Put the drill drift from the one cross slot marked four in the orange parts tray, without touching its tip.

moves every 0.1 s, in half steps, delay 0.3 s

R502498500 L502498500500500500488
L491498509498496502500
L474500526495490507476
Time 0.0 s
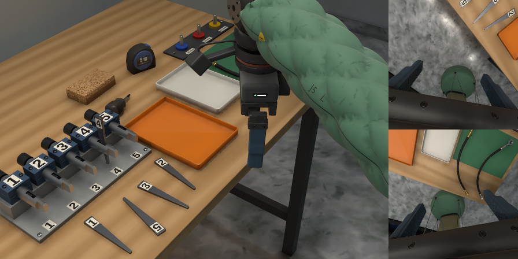C538 R544603517500600500505500600110e605566626 L520621403500600500505500600110e581582294

L453504546492482513500
R502498502 L435506561491476518488
L426508570489472520500
L428510572489472520488e429484590
L429510574489472522500
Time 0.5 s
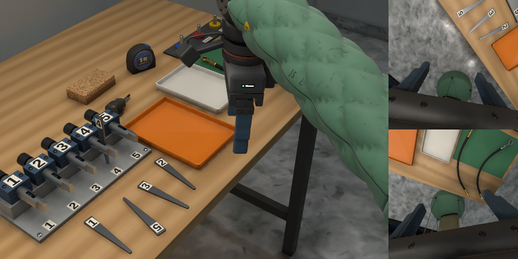C538 R544603517500600500505500600110e605566626 L513622410494600495495504600076e575581299

L428510572489472522488
R504496497 L432512567489472522500
L432514567487472522500
L433516563487472522500e446496608
L435518561489472522500e452498607
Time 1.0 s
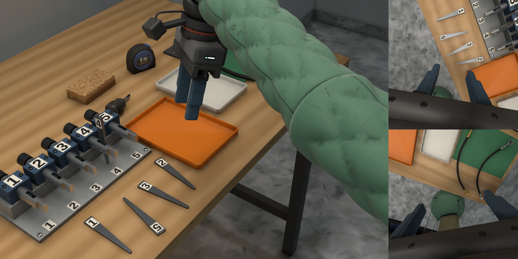C538 R544603517500600500505500600110e605566626 L493626430480596482468511594050e558577322

L437516552489472522500e459502602
L441518548489472522500e463508601
L444518541489472522500
L447522535489472520500
L453520526489474520500
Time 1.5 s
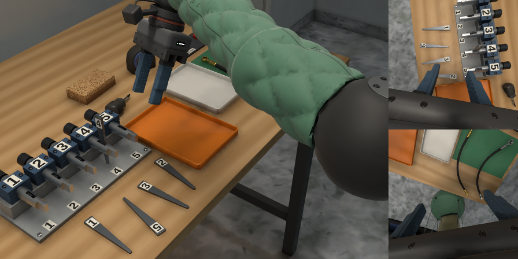C538 R544604517500600500505500600110e605566626 L475631446469588464442512581050e545575348

L462518516491478518500
L473514506492482513500
L482510501495488509500
L492504499497494507500
hold
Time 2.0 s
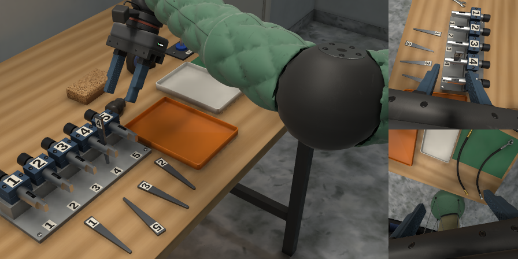C538 R544604517500600500505500600110e605566626 L462637454466579449423508564050e539578369

hold
hold
hold
hold
L502496498
R502496498 L503494495
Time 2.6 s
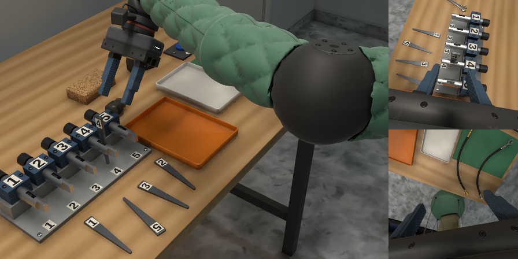C538 R544603517500600500505500600110e605566626 L460638454465576445421507560050e538579373

Le498502512
hold
hold
hold
L494512489496500503500
L489524480493500507500
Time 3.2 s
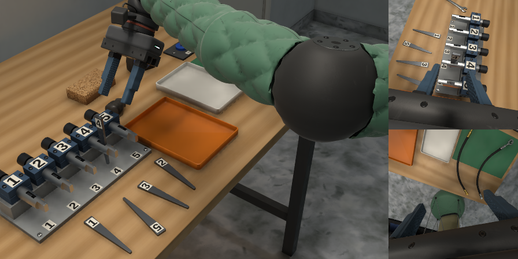C538 R544603517500600500505500600110e605566626 L460638454465576445421507560050e539578373

L483532472491500509500
L481532471489500510500
L483528472487502508500
L488522478489502508500
L491514483493500507500e497510517
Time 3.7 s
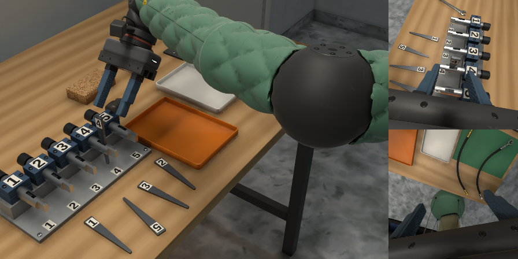C538 R544603517500600500505500600110e605566626 L457644450462571442420506560050e538580373

L494510485495500505500
hold
hold
hold
L502498498500500500460
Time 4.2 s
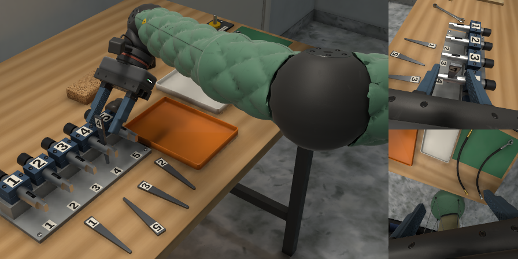C538 R544603517500600500505500600110e605566626 L453649445457564436420506560050e538581373

L502498498500500500460
L502498498500500500460
L502496500500500500469
L502496500
hold
hold
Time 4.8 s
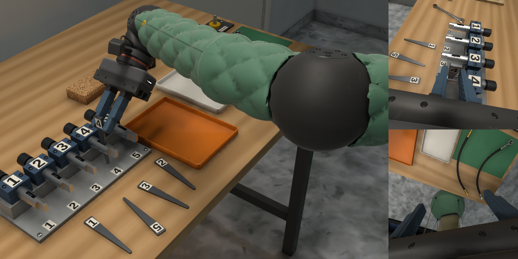C538 R544603517500600500505500600110e605566626 L453649445457564436420507560017e538581373

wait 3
L502486500
L500474502502502502500
L500454502
L500446500
L500442500e499480518
L500442500
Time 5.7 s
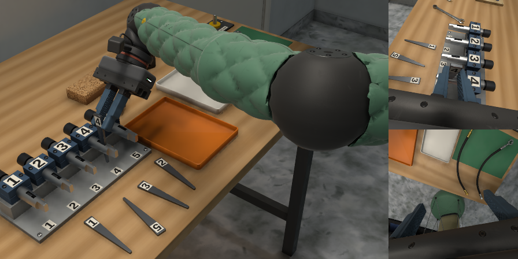C538 R544603517500600500505500600110e605566626 L453647446457564437420506560017e538580373

L500446500
R502498498 L500460498
L500476498
L502488498
hold
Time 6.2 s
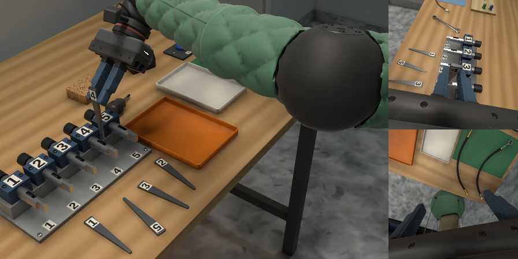C538 R544603517500600500505500600110e605566626 L453633446457565437421506561017e539573372

hold
L512498502508496499500
L525498506515492496500
L536500509523490494500e498518490
L542502512531488493500
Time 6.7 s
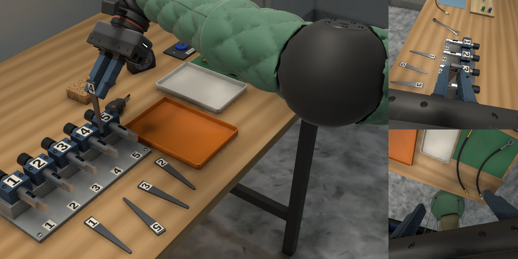C538 R544603517500600500505500600110e605566626 L452630446457564437421506561017e540572372

L547504513535486492500
L547508513535486490500
L545508515535486490500
L545512515535486492500
L543514514533486493500e504538471
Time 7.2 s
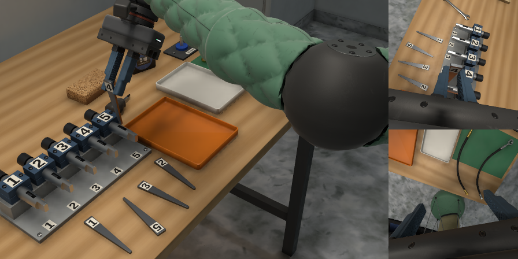C538 R544603517500600500505500600110e605566626 L462631449466580450415497553017e540576365

L542516512535486490500
L540514512535486490500
L540520512535486492500
L540522512535486492500
L538522510535486490500
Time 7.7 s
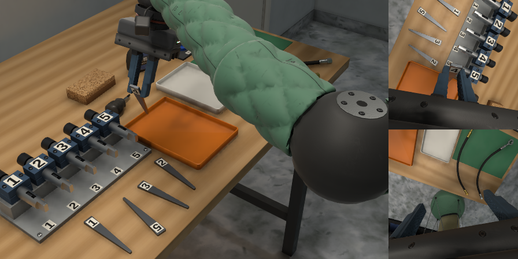C538 R544603517500600500505500600110e605566626 L473635454477594474409489539017e542585354

L536524511535486490500
L536526511535486492500e515554465
L534528509533486493500
L532528507533486493500
L530530509535486492500
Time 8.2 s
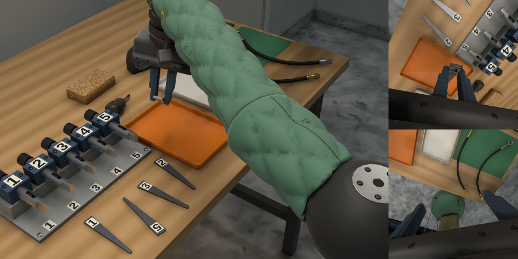C538 R544603517500600500505500600110e605566626 L483641457487599503403486522017e546599342

L528532508535486492500
L527534506535486492500
L525534506535486492500
L521534505535486492500
L521536505535486492500e536566470
